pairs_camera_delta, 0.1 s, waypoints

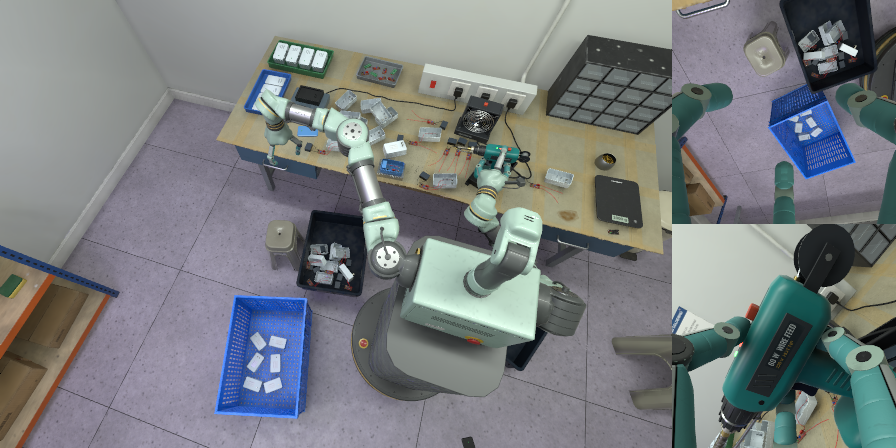R 556 -227 1161, 45 -81 37, 11 46 88, 55, tips 0 -37 147, 20 19 152, -36 23 149. L -195 -266 1268, 3 41 91, 100 1 -3, 88, tips 0 52 147, 45 -26 147, -45 -26 147. Base. Camera 1275, -2 -41 -91

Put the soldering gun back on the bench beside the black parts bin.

R: position x=+23 y=+44 z=+58 rotation rx=+1.2 ry=-1.5 rz=+3.0 grip=-15 thumb thumb_x=+0 thumb_y=+15 thumb_z=-4 index index_x=-11 index_y=-16 index_z=-5 middle middle_x=+12 middle_y=-10 middle_z=-2 | L: position x=+0 y=+0 z=+0 rotation rx=+0.1 ry=+0.2 rz=+0.5 grip=+1 thumb thumb_x=+0 thumb_y=+0 thumb_z=+0 index index_x=+0 index_y=+0 index_z=+0 middle middle_x=+0 middle_y=+0 middle_z=+0 | base forward=+0 left=+0 turn_left=+0.0
